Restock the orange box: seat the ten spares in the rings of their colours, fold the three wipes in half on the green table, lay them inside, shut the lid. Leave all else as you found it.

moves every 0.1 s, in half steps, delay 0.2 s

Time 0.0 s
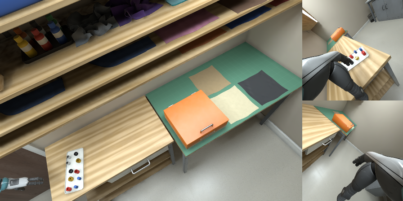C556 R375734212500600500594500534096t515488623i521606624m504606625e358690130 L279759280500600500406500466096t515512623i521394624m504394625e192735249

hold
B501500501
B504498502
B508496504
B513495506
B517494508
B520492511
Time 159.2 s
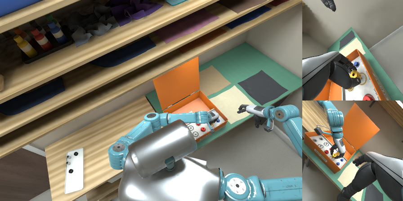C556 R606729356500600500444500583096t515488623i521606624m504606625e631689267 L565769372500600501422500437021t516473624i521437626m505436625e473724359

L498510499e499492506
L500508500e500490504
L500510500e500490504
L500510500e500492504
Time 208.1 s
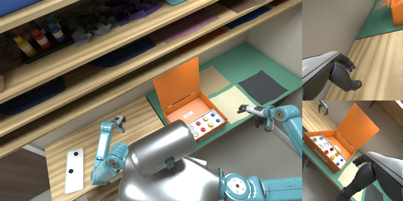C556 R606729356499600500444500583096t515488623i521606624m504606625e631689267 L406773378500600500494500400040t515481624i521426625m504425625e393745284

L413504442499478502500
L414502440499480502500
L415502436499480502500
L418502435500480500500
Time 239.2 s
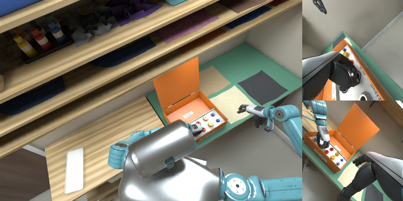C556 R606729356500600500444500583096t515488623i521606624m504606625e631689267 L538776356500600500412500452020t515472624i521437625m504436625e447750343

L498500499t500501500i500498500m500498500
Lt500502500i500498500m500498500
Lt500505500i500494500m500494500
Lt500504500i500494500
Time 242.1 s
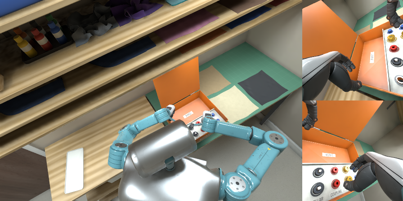C556 R551755366500600500529500596041t515519624i521575625m504575625e612706312 L500755382500600500470500405042t514482624i521425625m504425626e430744351

hold
hold
Re499510497
Re494540490
Re486564482
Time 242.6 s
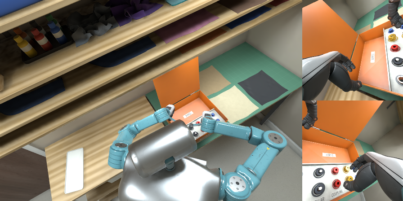C556 R551755366500600500529500596041t515519624i521575625m504575625e611707312 L500755382500600500470500405042t514482624i521425625m504425626e430743351

Re481574480
Re474574481
Re469572481
Re463570480
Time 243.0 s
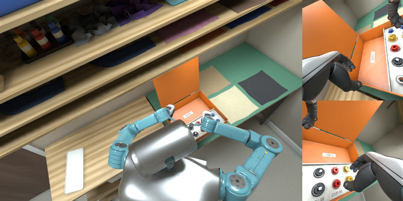C556 R551755366500600500529500596041t515519624i521575625m504575625e607722308 L500755382500600500470500405042t514482624i521425625m504425626e430744351

R500500500e457568479
Re451566478
Re445564480
Re454550484
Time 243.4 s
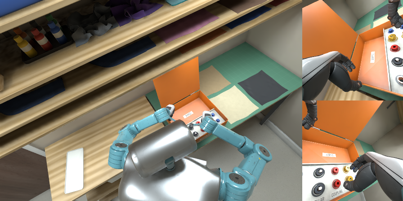C556 R551755366500600500529500596041t515519624i521575625m504575625e599736304 L500755382500600500470500405042t514482624i521425625m504425626e430743351

hold
hold
R500500500
hold
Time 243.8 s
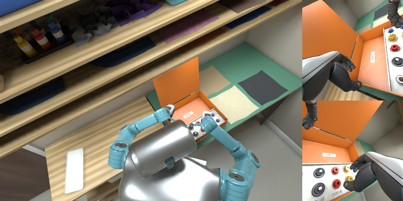C556 R551755366500600500529500596041t515519624i521575625m504575625e593742302 L500755382500600500470500405042t514482624i521425625m504425626e430744351

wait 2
B501496502
B501490506
B502484510
B503478513
B504472517
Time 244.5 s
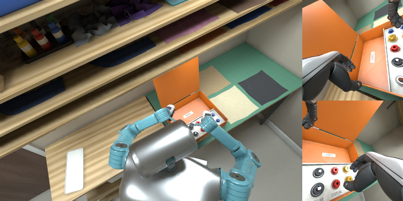C556 R553755367500600500528500596041t515519624i521575625m504575625e596742303 L501755382500600500471500404042t514482624i521425625m504425626e432744349

B505467521
B506462524
B507457526
B508452529
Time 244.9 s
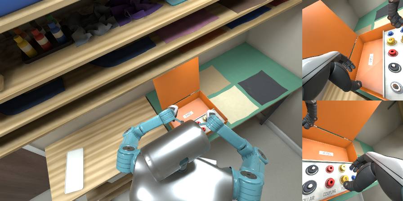C556 R560755368500600500522500597041t515519624i521575625m504575625e608742307 L508755380500600500477500403042t514482624i521425625m504425626e442744344

B509448532
B509445534
B510441536
B511437539
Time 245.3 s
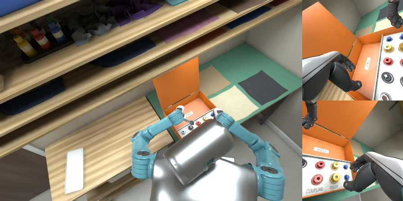C556 R572755371500600500513500599041t515519624i521575625m504575625e627742316 L519755379500600500486500401042t514482624i521425625m504425626e457744336

B511435541
B511433542
R500500500 B512431542
B513430543
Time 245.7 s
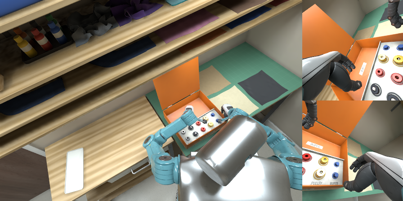C556 R587755377500600500501500600041t515519624i521575625m504575625e649742329 L534755378500600500498500400042t514482624i521425625m504425626e478744328

B513429544
B512429544
B512429544
B512430543
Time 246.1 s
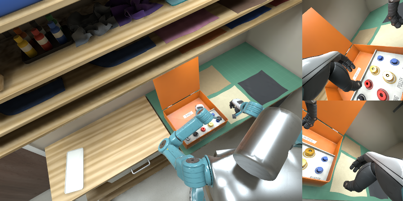C556 R604755386500600500488500599041t515519624i521575625m504575625e671742346 L550755379500600500511500401042t514482624i521425625m504425626e502744322

B512431542
B512433541
B511435541
B511438539
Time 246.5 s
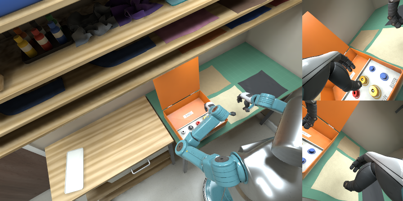C556 R618755396500600500475500597041t515519624i521575625m504575625e690742366 L566755383500600500524500403042t514482624i521425625m504425626e525744320

B510441536
B509444534
B508448532
B508453529
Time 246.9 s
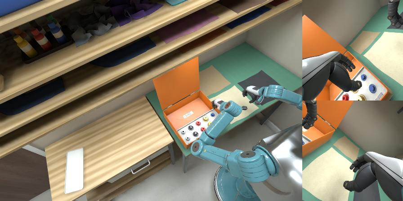C556 R628755406500600500465500594041t515519624i521575625m504575625e701742380 L578755387500600500534500406042t514482624i521425625m504425626e541744320

B507458526
B506462523
B505467520
B504473517
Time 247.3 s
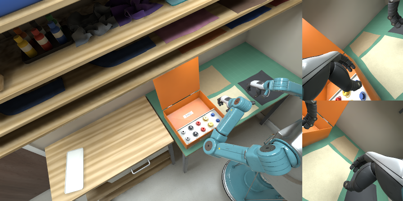C556 R637755416500600500456500590041t515519624i521575625m504575625e713742399 L589755392500600500544500410042t514482624i521425625m504425626e561744322

B503479513
B502485510
B501491506
hold
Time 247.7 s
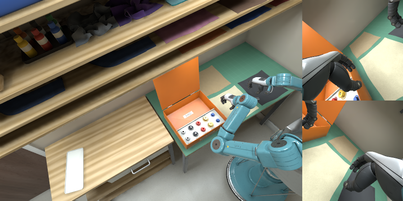C556 R641755421500600500451500587041t515519624i521575625m504575625e717742407 L594755395500600500548500412042t514482624i521425625m504425626e568744323

L498500499
hold
hold
hold
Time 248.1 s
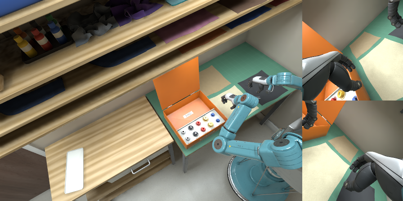C556 R642755422500600500451500587041t515519624i521575625m504575625e717742408 L595755395500600500548500413042t514482624i521425625m504425626e569744323

hold
hold
R499514506t500498500i500501500m500501500 L500512509t501501500i500499500m500499500
R496528513500502500500 L501526521
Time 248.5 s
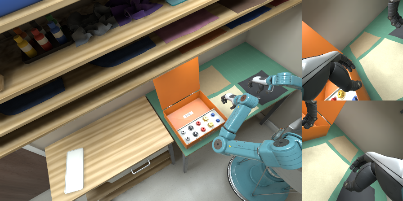C556 R642755422500600500451500587041t515519624i521575625m504575625e717742408 L595755395500600500548500413042t514482624i521425625m504425626e569744323

R494548522 L503544530500502500500
R492560525500504500500 L502558537500504500500
R493566523500504500500 L502566537
R492568521500504500500 L500568531503504499500
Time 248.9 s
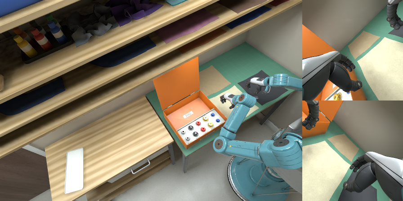C556 R640764426500600500452500588043t515518624i521576625m504576625e720744406 L595763401500600499547499412043t515482624i521424625m504424626e571745323

R494570517 L497570523
R494570513 L495572515
R496562507 L495564511
R496552505e507506490 L497556505
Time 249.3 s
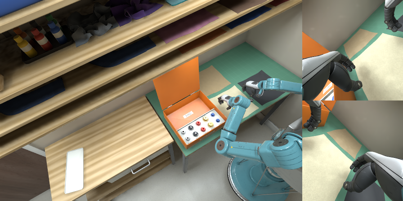C556 R639778430501600500454500589044t515517624i521576625m504576625e722747402 L594778407500600500546500411043t515482624i521424625m504424626e574748321

R498540504 L498542504
R499528502 L499530502
R500516500 L499514502
L500504500
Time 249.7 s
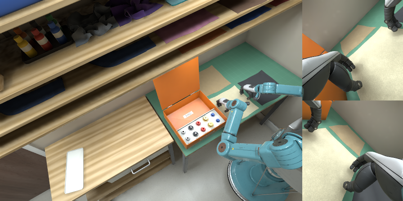C556 R639787430500600500454500589044t515517624i521576625m504576625e722748400 L594787407500600500546500411043t515482624i521424625m504424626e575750319

hold
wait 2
R500502500500502500500 L500502500
R500504500 L500504500
R500506500 L500506500
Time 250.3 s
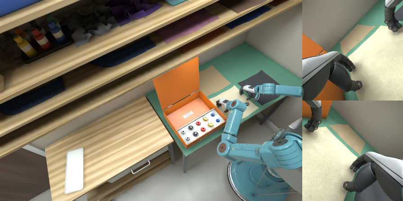C556 R639788430500600500454500589044t515517624i521576625m504576625e722749400 L594788408500600500546500411043t515482624i521424625m504424626e575750319

R500506500 L500508500
R500508500 L500508500
R500508500 L500506500
R500506500 L500506500
